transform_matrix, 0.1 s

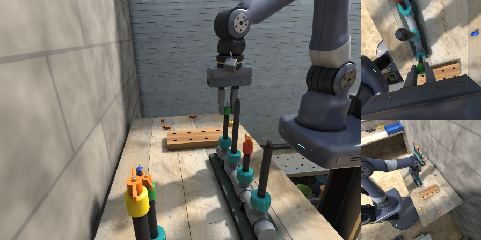R 450 105 196, 0 0 -100, 100 -1 0, 21. Base. Camera 628 636 401, -7 -92 -39, -99 10 -4
matrix: 0.008 1.000 0.002 0.450 1.000 -0.008 0.000 0.105 0.000 0.002 -1.000 0.196; gripper: 0.021
base: 0.000 0.000 0.000

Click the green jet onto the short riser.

matrix: 0.008 1.000 0.002 0.450 1.000 -0.008 -0.001 0.105 -0.001 0.002 -1.000 0.196; gripper: 0.036
